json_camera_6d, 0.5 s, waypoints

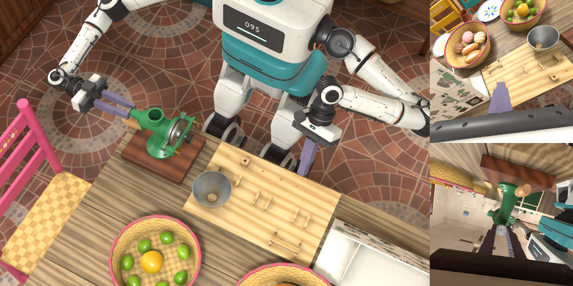R -265 -99 1776, 89 39 -24, 46 -71 53, 27. L 249 77 1631, -18 83 53, -68 -49 54, 0. Base. Camera 1664, -1 -49 -87
{"right": {"position": [-0.265, -0.099, 1.776], "rotation": [-0.042, 0.584, 0.811, 0.458, -0.710, 0.535], "gripper": 0.027}, "left": {"position": [0.249, 0.077, 1.631], "rotation": [-0.709, 0.265, -0.654, -0.682, -0.494, 0.539], "gripper": 0.000}, "base": [0.000, 0.000, 0.000]}

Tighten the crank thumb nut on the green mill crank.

{"right": {"position": [-0.264, -0.098, 1.778], "rotation": [0.064, 0.392, 0.918, 0.447, -0.834, 0.325], "gripper": 0.000}, "left": {"position": [0.249, 0.077, 1.631], "rotation": [-0.709, 0.265, -0.654, -0.682, -0.495, 0.539], "gripper": 0.001}, "base": [0.000, 0.000, 0.000]}
